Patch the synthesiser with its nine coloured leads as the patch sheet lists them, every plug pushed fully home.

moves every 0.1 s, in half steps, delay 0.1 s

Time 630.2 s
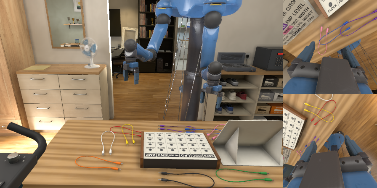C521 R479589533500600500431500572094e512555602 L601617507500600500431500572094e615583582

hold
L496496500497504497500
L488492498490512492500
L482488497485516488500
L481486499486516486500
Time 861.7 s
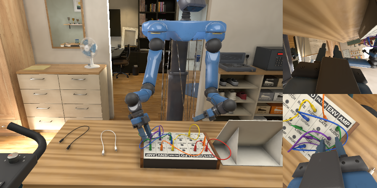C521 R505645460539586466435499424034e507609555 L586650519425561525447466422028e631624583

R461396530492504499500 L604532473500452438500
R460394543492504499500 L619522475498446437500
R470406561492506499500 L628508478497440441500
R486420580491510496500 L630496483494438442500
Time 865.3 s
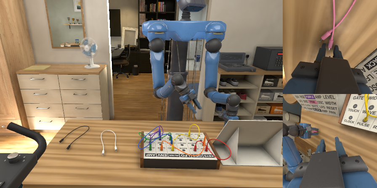C521 R584627507557579477421544456034e531624584 L640669514500600500521500402028e633626592

hold
hold
hold
hold
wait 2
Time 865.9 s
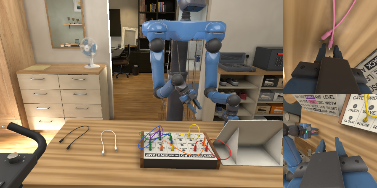C521 R584627507557579477421544456034e531624584 L640669514500600500521500402028e633626592

hold
hold
hold
hold
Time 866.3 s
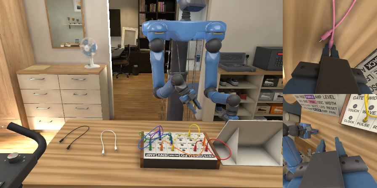C521 R584627507557579477421544456034e531624584 L640669514500600500521500402010e633626592

hold
L501480498496500500500
L500458496491504501500
L497438490486520503500
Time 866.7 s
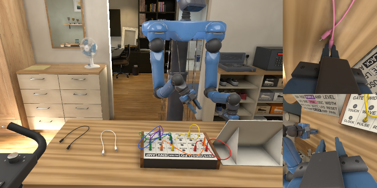C521 R584627507557579477421544456034e531624584 L640666513500600497520497402010e633626592

L490430486480538507500
L486438482479556511500
L486454480481572512500
L487462478479578511500
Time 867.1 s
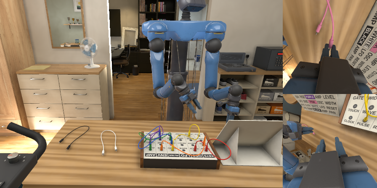C521 R584627507557579477421544456034e531624584 L638653510490598485487483402010e634626592

L485464477477576510500
L487468478474576507500
L488470481470576506500
L487474482468576505500
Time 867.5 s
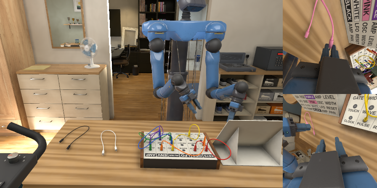C521 R584627507557579477421544456034e531624584 L635645505472593478437465430010e636626589

L487478482465574502500
L487482482463572501500
R503500499 L487484484461572502500
R522504493503502499500 L489490485459570501500
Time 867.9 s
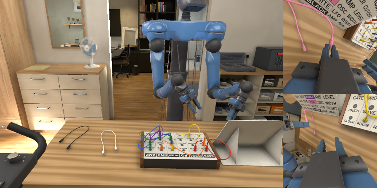C521 R584627507557579477421544456034e531624584 L632641501456586474414452486010e638625586

R545510487506504496500 L487494482457568501500
R579516483511504494500 L489500483454566502500
R607522479516506491500 L489504483452566503500
R618524476516508491500 L490506481448562502500
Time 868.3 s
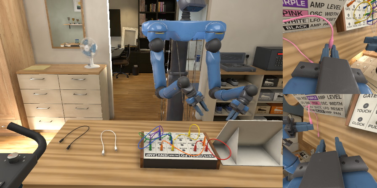C521 R597630504559578480422549462034e534623581 L630640498441576473423456546010e640624584

R616524478515508493500 L489504483444558502500
R589516485513506494500 L491504484444554502500
R559510492508504497500 L493502485445548503500
R529504498503502497500 L495500490456534503500
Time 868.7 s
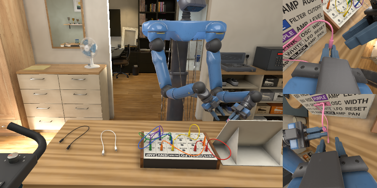C521 R619634499562577486423556472034e544618572 L628641493427563473453483587010e642624582

L498498495471520502500
R500498500 L499498497485510501500
hold
R500500500 L500500500
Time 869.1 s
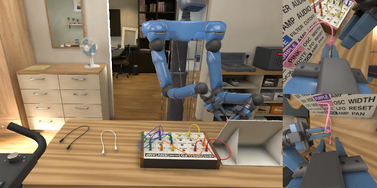C521 R622634499562577486423558472034e546617571 L627641492423557472466500594010e643623581

hold
R501500498
R505500487
R510502474
R515502467
R515504467
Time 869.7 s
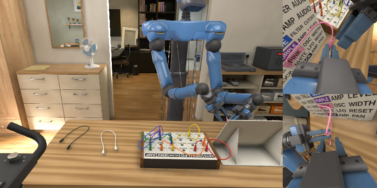C521 R623635496562577486423558472034e547616569 L627641492423557472466500594010e643623581

R513502473
R507502481
R503500493
hold
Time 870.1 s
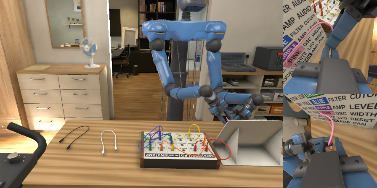C521 R626636490562577486423558472034e550613564 L627641492423557472466500594010e643623581

hold
R499500502500500500466
R500500500
hold
hold
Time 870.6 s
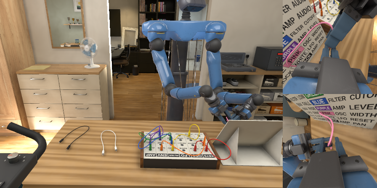C521 R626636490562577486423558472034e550612564 L627641492423557472466500594010e643623581

hold
hold
hold
hold
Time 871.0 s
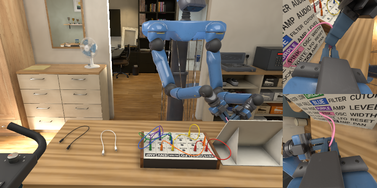C521 R626636490562577486423557472010e550612564 L627641492423557472466500594010e643623581

L500498500500500500515
R499500502500500500500
hold
hold
hold
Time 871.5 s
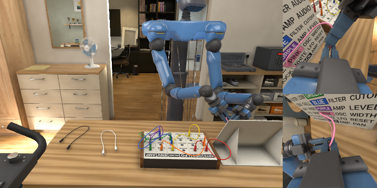C521 R626636490562577486423557472010e550613564 L627641492423558472466500594016e643623581

hold
R496492499 L509498504
R489482494 L526492510
R482488485497494503500 L539494521510492495500
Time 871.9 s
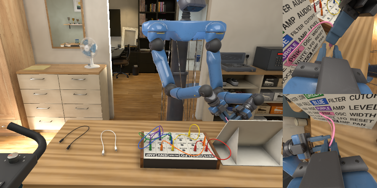C521 R625635490562577486423557472010e550613564 L629641493423557472466500594025e643623581

R477510472493484508500 L544504536529480485500
R476524467489482511500 L537516542543464476503
R480524473490484509500 L526522540550452470500
R489516485494490504500 L515524540548444469500
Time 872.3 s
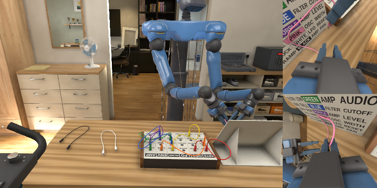C521 R621637484559580488423551461010e549610560 L638643500437573473446484583025e643624584

L513522539544438470500
R498500499499500502500 L515522540537434469500
L515520540533430470500
R502500501500500500500 L515516538526430471500
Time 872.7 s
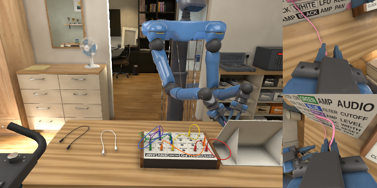C521 R619639483558581489424549458010e549609559 L641648509469592477411481541028e637626591

L518512537517432472500
L516506532511442476500
L512502524505458482500
L508500514502476488500
